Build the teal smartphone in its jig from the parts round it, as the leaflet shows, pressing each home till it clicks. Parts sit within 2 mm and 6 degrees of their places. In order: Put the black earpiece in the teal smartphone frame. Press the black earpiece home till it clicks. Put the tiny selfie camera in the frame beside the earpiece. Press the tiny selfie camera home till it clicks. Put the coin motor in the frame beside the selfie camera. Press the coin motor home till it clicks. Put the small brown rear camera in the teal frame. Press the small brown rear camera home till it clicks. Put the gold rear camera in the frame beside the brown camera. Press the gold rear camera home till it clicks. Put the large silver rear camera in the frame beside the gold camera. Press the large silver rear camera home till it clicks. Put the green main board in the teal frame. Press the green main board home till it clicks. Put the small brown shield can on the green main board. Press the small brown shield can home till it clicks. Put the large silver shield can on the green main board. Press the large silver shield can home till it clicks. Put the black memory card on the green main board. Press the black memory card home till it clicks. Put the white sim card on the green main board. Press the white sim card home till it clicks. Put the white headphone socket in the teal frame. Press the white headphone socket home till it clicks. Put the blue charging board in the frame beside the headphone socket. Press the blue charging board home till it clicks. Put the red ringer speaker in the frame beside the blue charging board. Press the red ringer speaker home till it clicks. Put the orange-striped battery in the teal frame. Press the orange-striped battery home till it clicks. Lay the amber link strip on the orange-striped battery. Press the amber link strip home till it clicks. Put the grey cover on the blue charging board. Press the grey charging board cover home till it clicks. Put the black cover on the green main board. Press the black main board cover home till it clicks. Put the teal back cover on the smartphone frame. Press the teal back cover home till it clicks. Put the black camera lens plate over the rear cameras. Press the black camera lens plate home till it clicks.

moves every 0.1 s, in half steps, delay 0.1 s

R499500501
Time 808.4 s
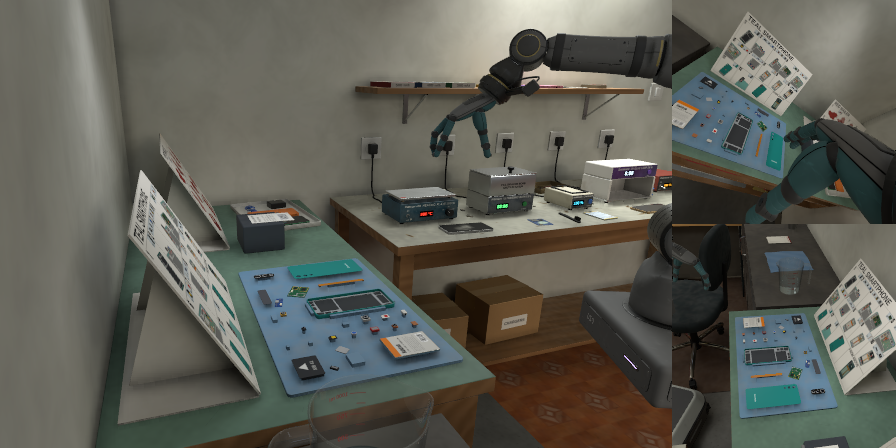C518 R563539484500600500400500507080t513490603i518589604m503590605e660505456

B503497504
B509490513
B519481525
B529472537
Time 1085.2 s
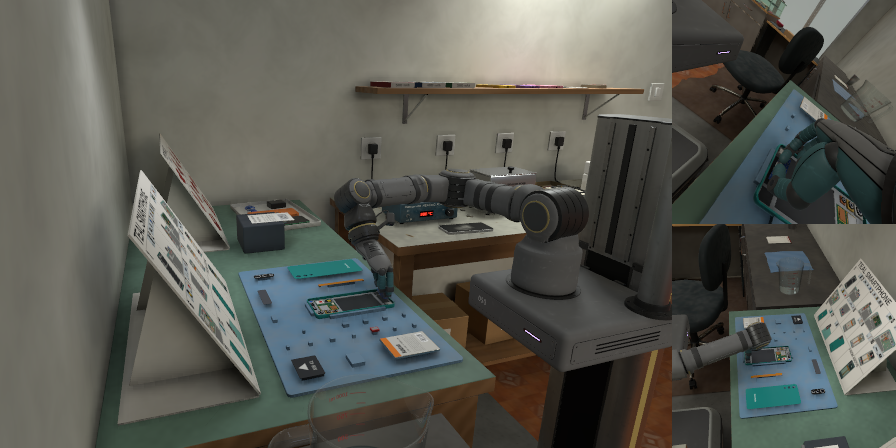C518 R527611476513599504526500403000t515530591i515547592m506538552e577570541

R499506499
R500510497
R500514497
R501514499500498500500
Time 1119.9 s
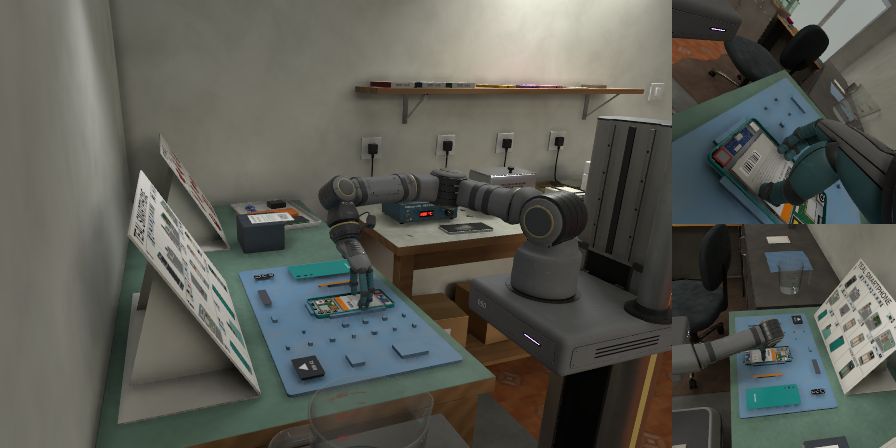C518 R514610472499600500533500406041t513512605i518566605m504566605e569568536

R497498500
R500486500
R500476500
R500476500t500501500i500499500
Rt500502500
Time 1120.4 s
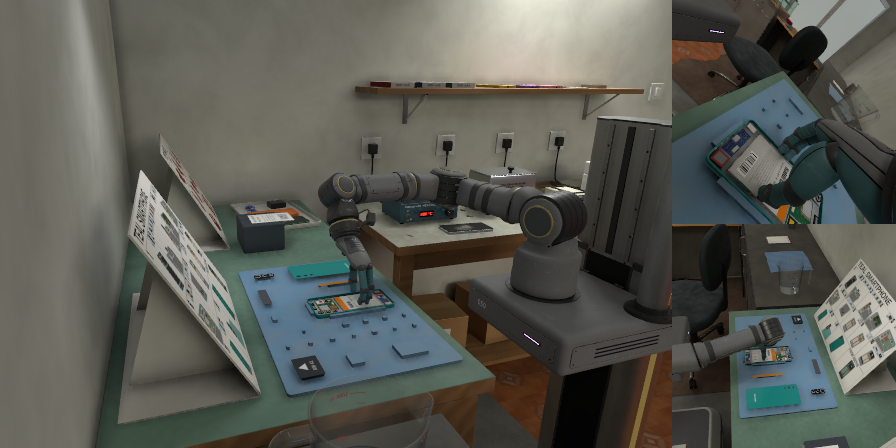C518 R514608472499600500533500406043t513510605i518567605m504566605e569568536

hold
Rt500502500
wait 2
Rt500499500i500502501m499499500
Rt500494501i499508502m500490496
Rt500486501i497516501m500479483
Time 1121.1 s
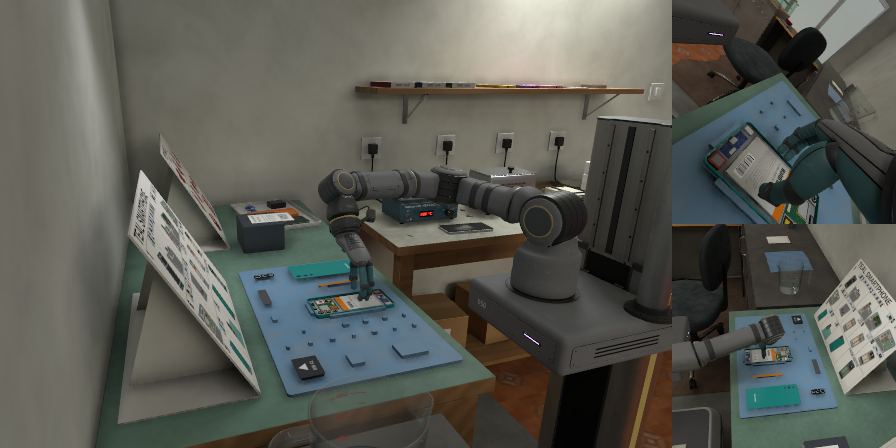C518 R514607472499600500533500406041t513512605i517566605m504566605e569567535

Rt500481499i496519498m501474467
Rt500483498i496515497m501481465
Rm501491475
hold
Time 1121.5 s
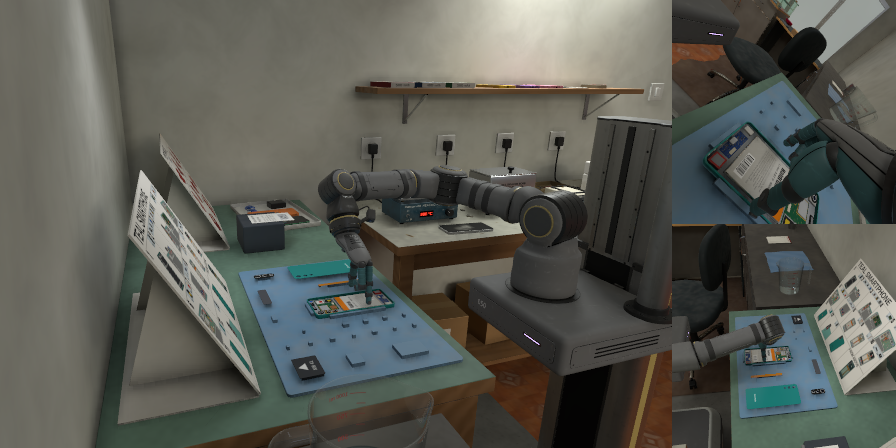C518 R514607472500600500533500406054t513495605i514585605m504539575e569567535

Rm501499495
hold
Rm500500499
hold
Rt500507501i500492501e501490501
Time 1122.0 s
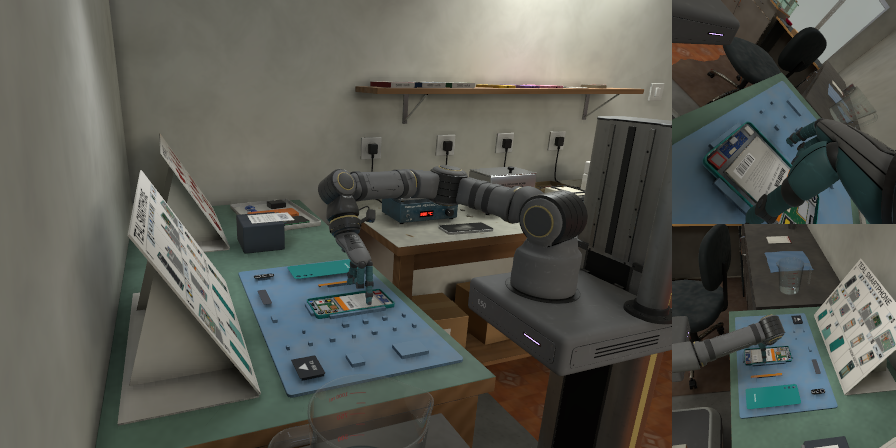C518 R514607472499600500533500406060t513490603i513589604m505536563e569567535

R496498504t500511498i500486495
R494496511t500514493i500484490
R490496518t500513488i500488487
R489494523499502499500t500511488i501490491
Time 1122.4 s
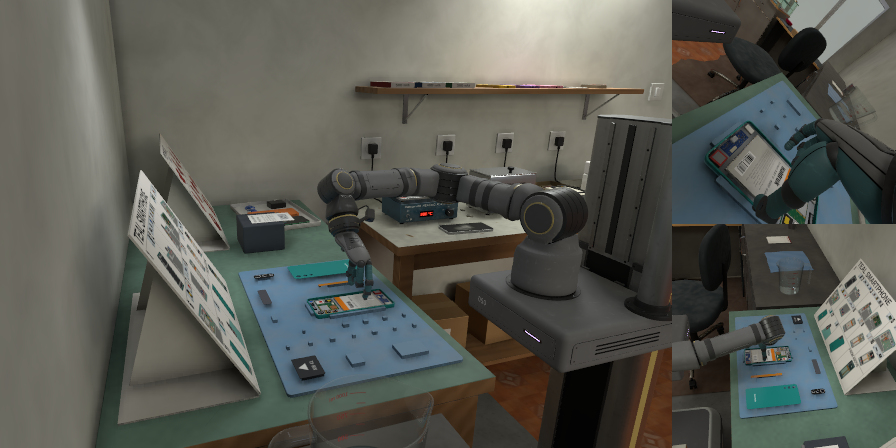C518 R513607473500600499533500406039t513503600i513572598m505536563e569565536

R489492525t501511492i501490496
R487492527t501510496i501490499
R487494527t501510499i501488500
R487496527t501510500i501492500
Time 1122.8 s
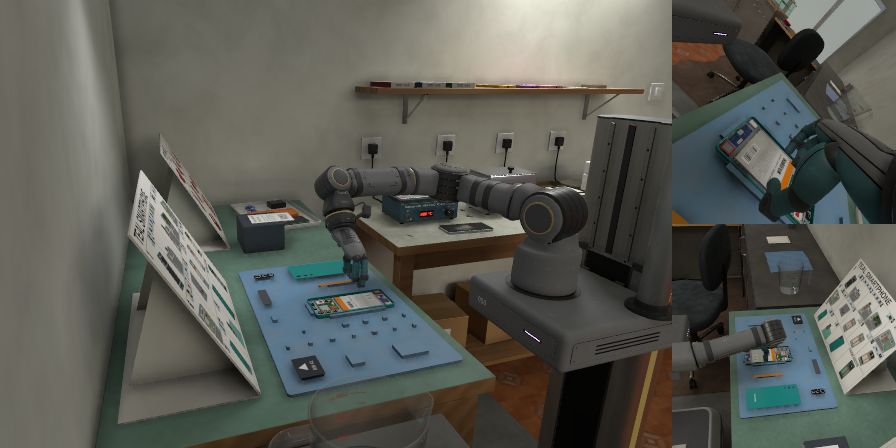C518 R512605477500600499533499405020t514516590i514561592m505536563e570565536

R487498527500502500500
R487498527i500497500
R486500528t500502500i500499500
R487500527t500501498i502492497m500500499
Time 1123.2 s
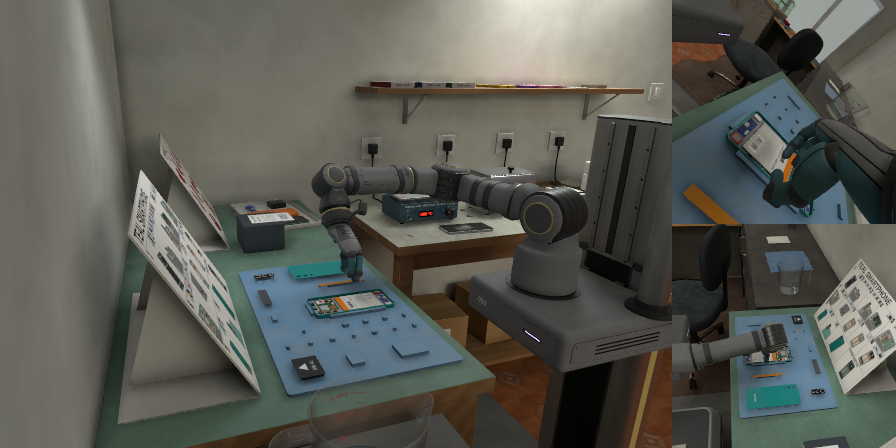C518 R510605481500600499532499405008t515524591i515554592m505536563e570565536

R487504527499502499500t500498500i500499500m500501500
R487506527t500501499i500498499
R487510527t501510496i501492496m500500498
R487510527t500502501i500501501m500499500e500512500
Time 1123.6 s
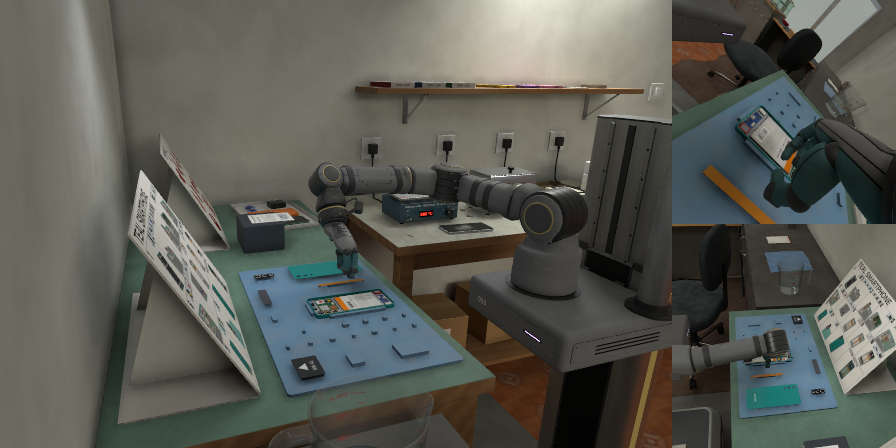C518 R508606486501600498531498405007t515524590i515551591m505537562e570565536

R487512527500502500500t500503499i500498499
R487512527t500497502i499506503m500500501
R489514525t500498501
R489512523
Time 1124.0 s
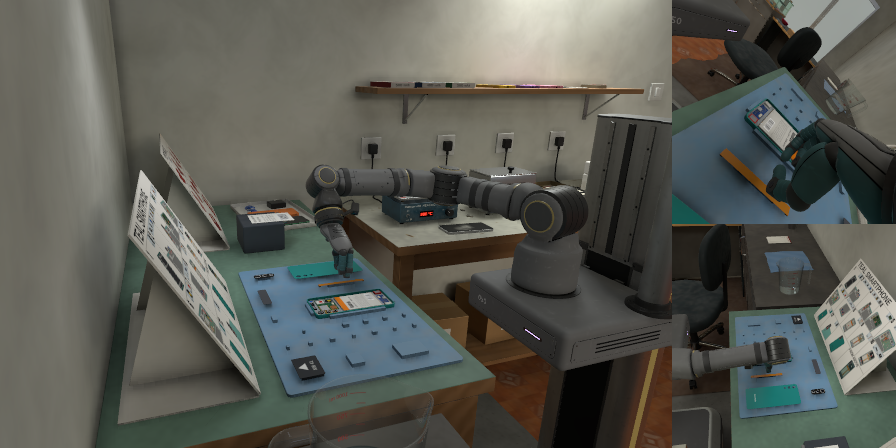C518 R506608490501600498530497405002t515528590i515550591m505536562e569567536

R492510517
R493510513
hold
hold
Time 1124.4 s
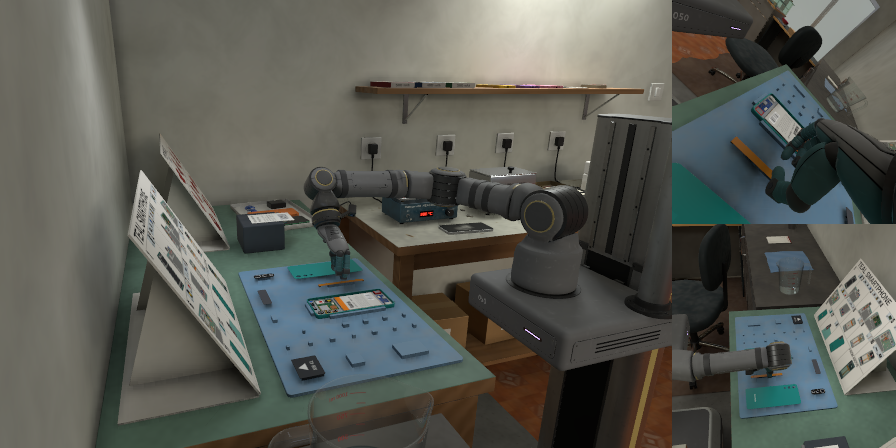C518 R504609493501600498530497405005t515527590i515552592m505536562e569568535

hold
R500500500
R503508503
R507516504499502499500
R507520504
R504518501
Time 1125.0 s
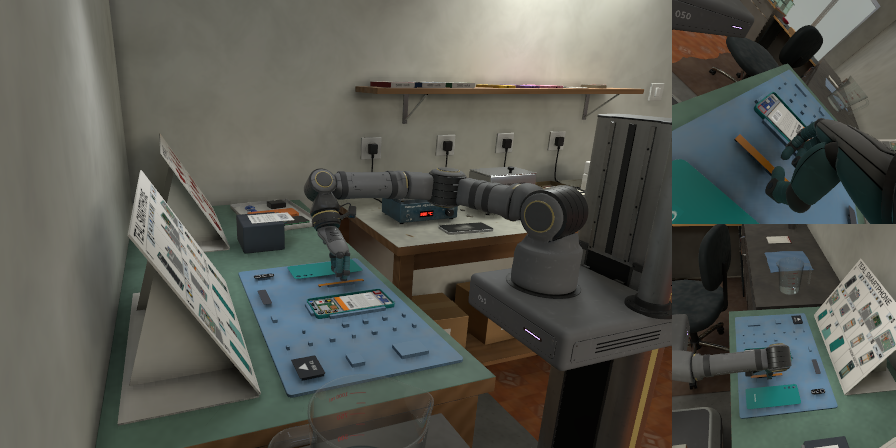C518 R505611493501600498530498405005t515527590i515552592m505536562e569568536

R500514500500500500500
R500512500
hold
hold
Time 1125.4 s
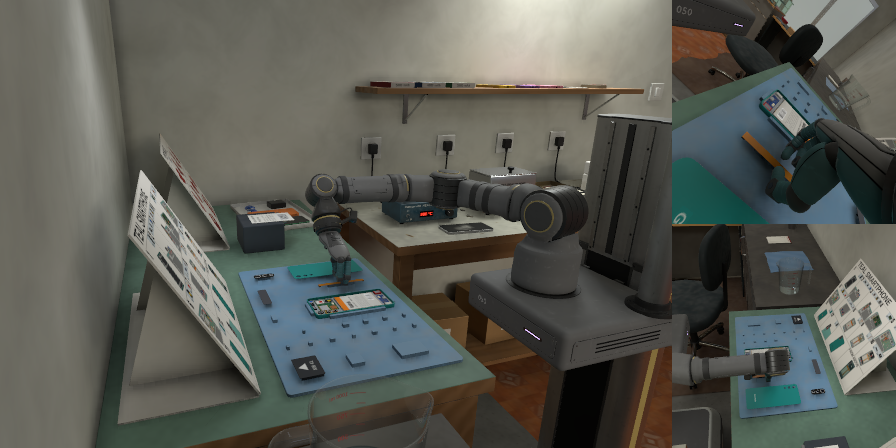C518 R505614494501600497529497404005t515527590i515552592m505536562e570569536

hold
hold
Rt500506500i501495500
hold
Ri501495500
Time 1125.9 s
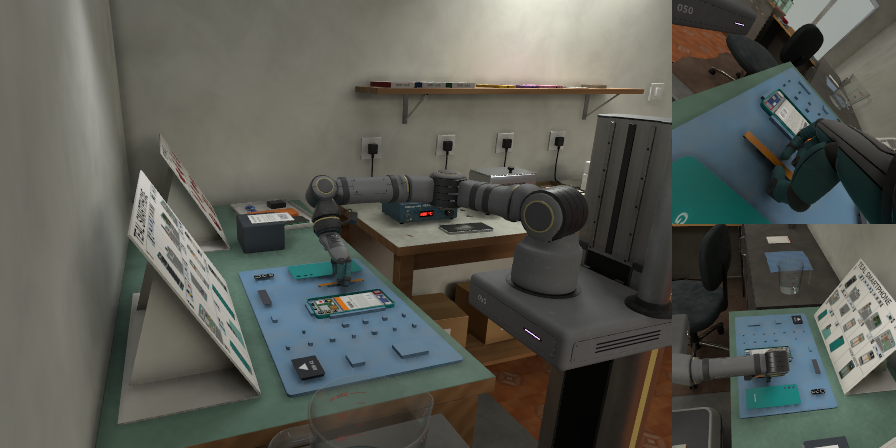C518 R505614494501600497530497405002t515529590i515550592m505536562e570570536

Rt500503500i500495500
Rt500500499i500498499
Rt500501498i500498498m500500498
Rm500500497
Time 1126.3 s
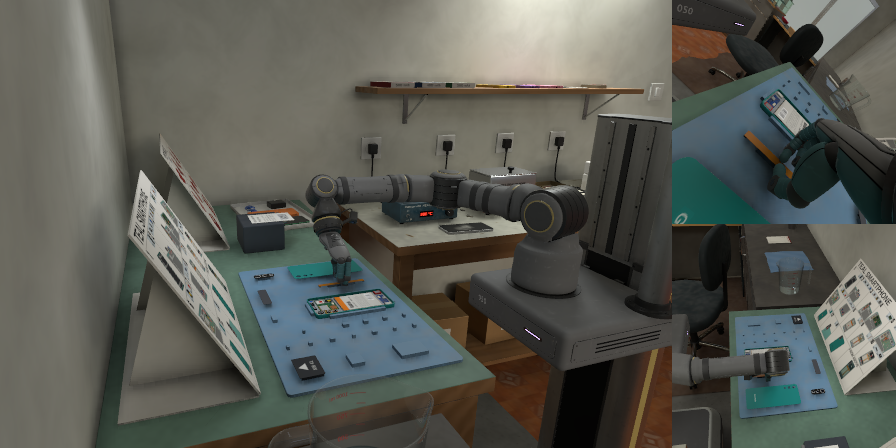C518 R505614494501600497530497405000t515531591i516547592m505536562e570569536

Rt500503499i500497499
Rm500500497
R499498499
R499496499m500500498
hold
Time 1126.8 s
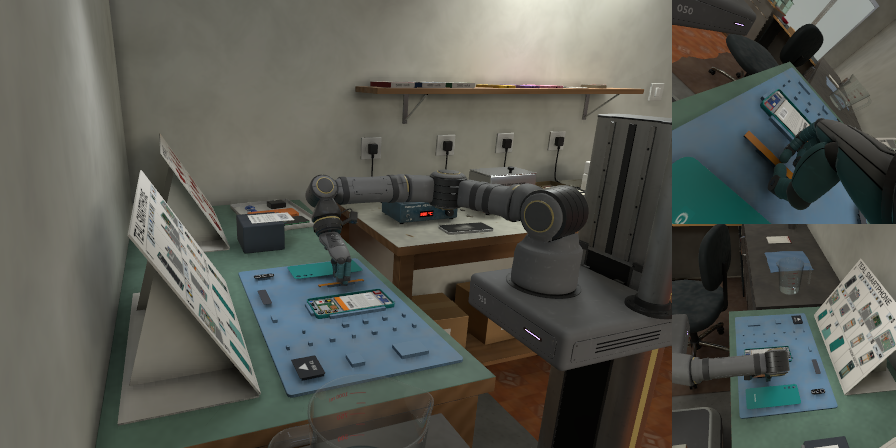C518 R505614494501600497530497405000t515531590i515547592m505537558e570569536

R500492500
R500488500
R500484500
R500482500
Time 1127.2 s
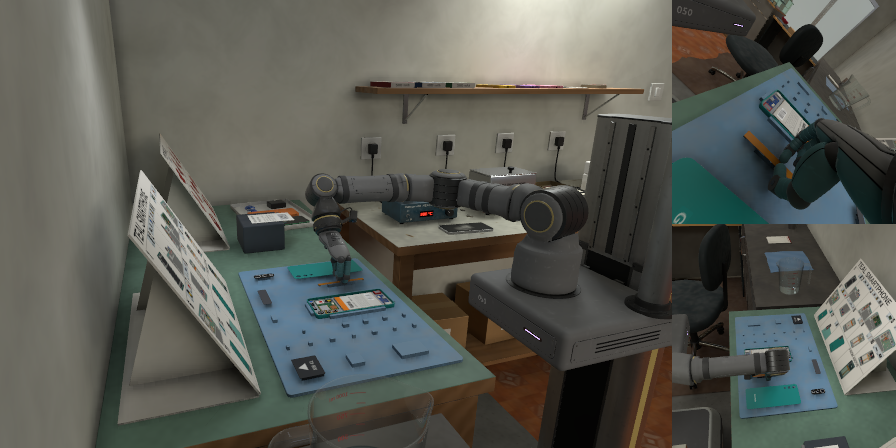C518 R505613494501600497530497405000t514531590i516546592m505536557e570569536

R499484499
R499488499
hold
hold
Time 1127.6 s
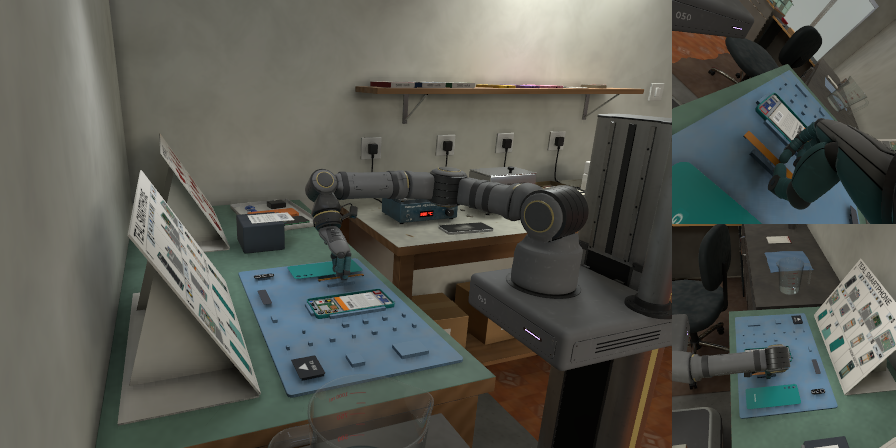C518 R505610494501600497530497404000t514531590i516546592m505536557e570568536

hold
R500500500
R501500499
R506496486
R511492469e501500501
R518490445501498501500e501502501
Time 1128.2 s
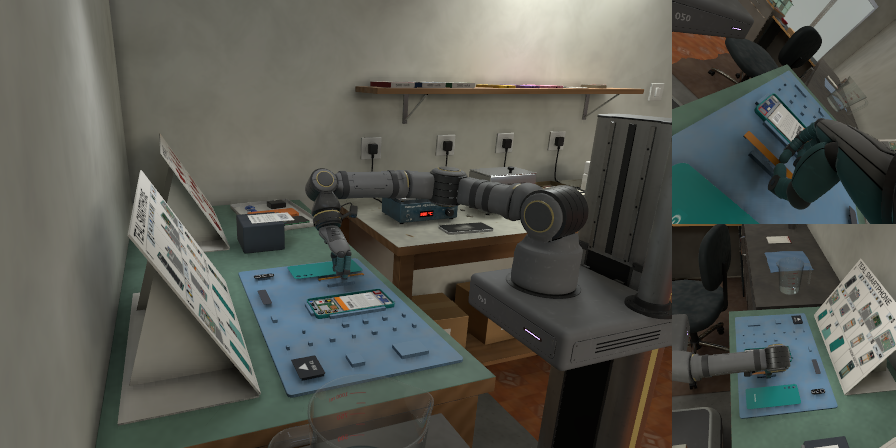C518 R505610493501600497530497405000t514531590i516546592m505536557e570568536

R525494429
R531502418501498501500
R531512418501500501500
R525516432
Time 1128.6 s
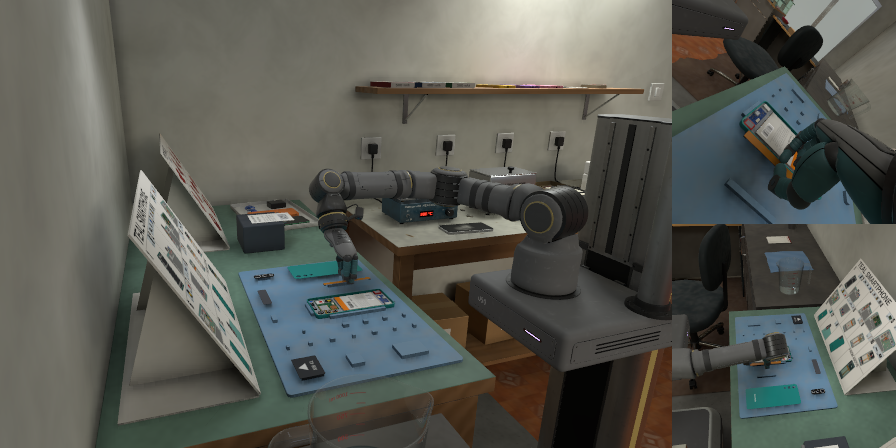C518 R509609484501600498530498405000t514531590i516546592m505536557e570567536

R518514450501500501500
hold
R504504487
hold
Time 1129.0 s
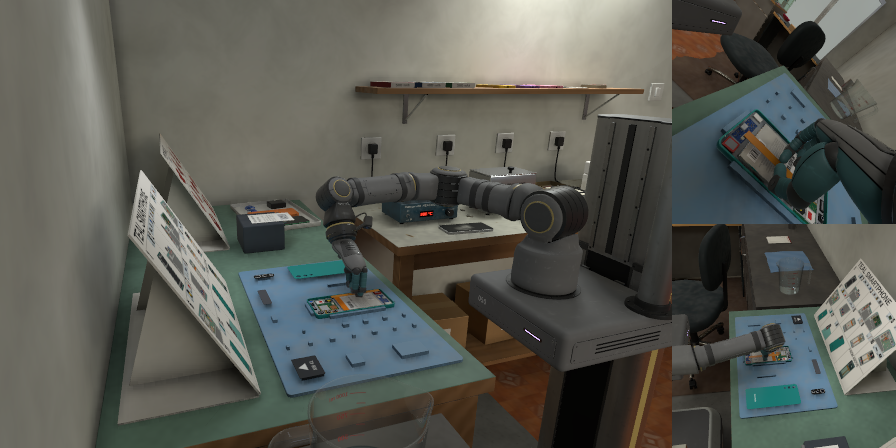C518 R512611474500600499530499405000t514531590i516546592m505536557e570567536

hold
hold
R500504500
R500508500499500499500
R500512500
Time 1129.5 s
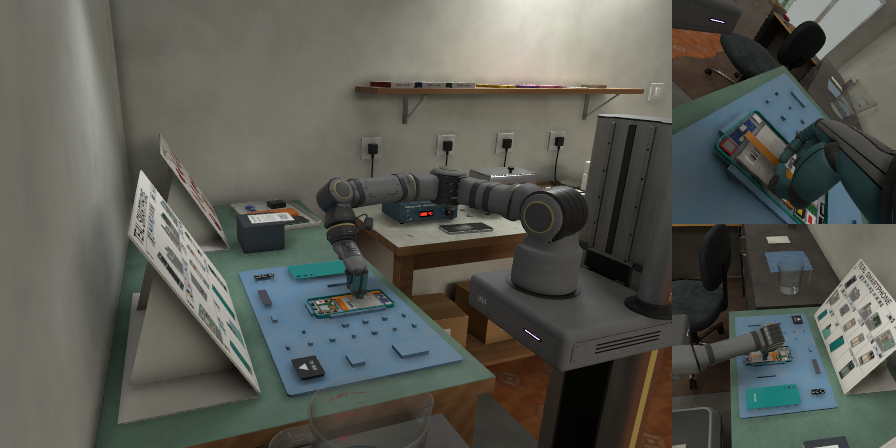C518 R512612474500600499530499405000t514531590i516546592m505536557e570567536

R499512499
hold
hold
hold
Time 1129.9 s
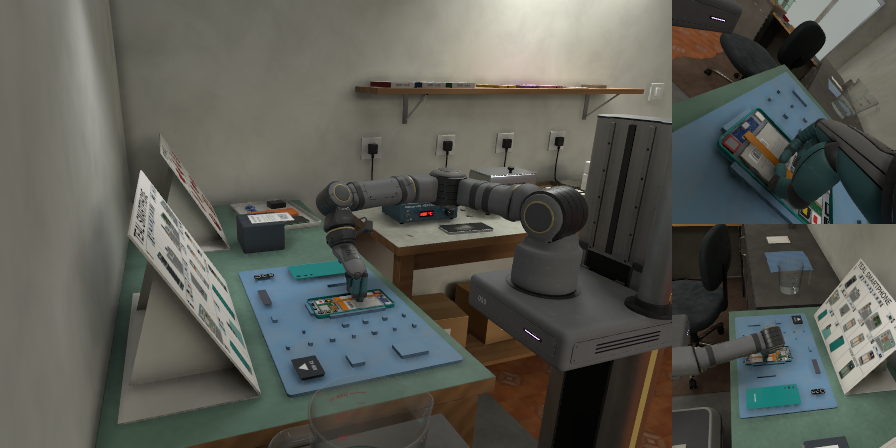C518 R512614474500600499530499405000t514531590i516546592m505536557e570568536

Ri500498499
Rt500501500i500499500
Rt500499500i500501500
Rt500498500i500502500
Rt500497500i500503500
Rt500497500i499503500
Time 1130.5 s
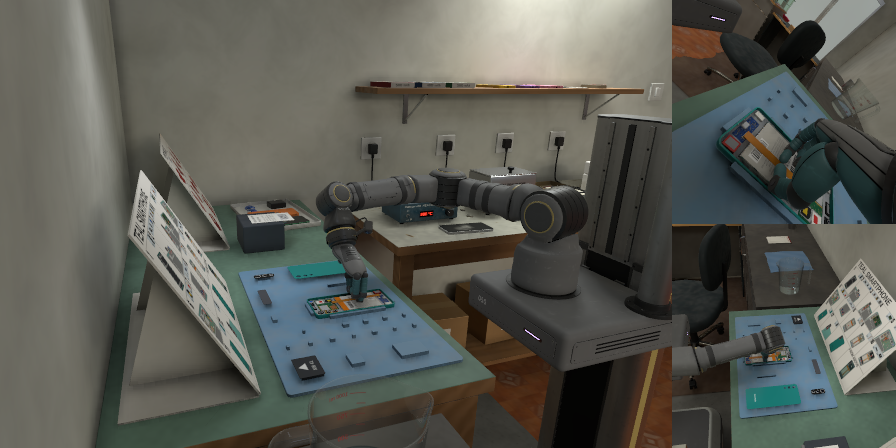C518 R512614474500600499530499405000t514531590i516547592m505536557e570568536

R500500500t500497500i499504500
hold
Rt500499500i499503500
hold
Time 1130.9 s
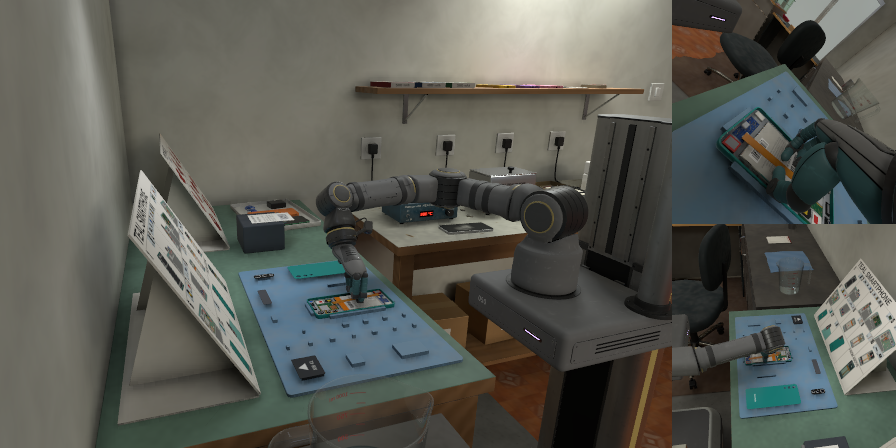C518 R512614474500600499530499405003t514527590i515551591m505536557e570568536

R500498500
R500490500
R500480500500502500500
R500480500500516500500m500500502e508496508
R500486500500534500500m500500504
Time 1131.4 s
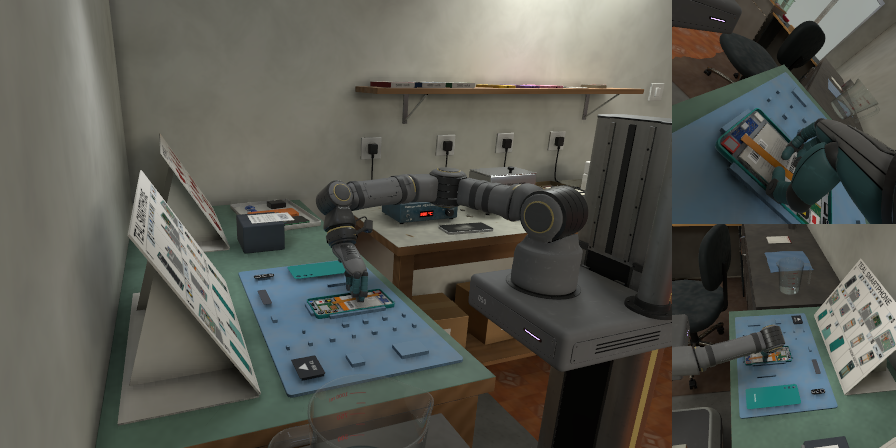C518 R512613474500600499530499405005t514527590i515552591m505536557e570568536

R500494500499560499500m500500504
R501498501499578499500m500500502
R501498501499592499500m500500502
R501498501499596501500e569450535
